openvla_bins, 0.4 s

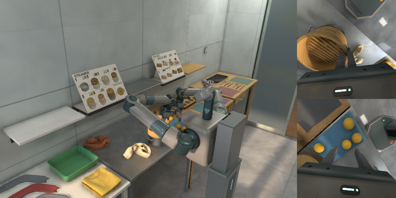R 279 176 2137, -1 92 40, 9 40 -91, 70. L 91 235 1836, -27 89 37, 9 40 -91, 9. Base. Camera 1126, 1 -92 -40

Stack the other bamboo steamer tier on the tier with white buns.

128 128 128 128 128 128 139 127 134 131 128 128 128 0 128 128 128
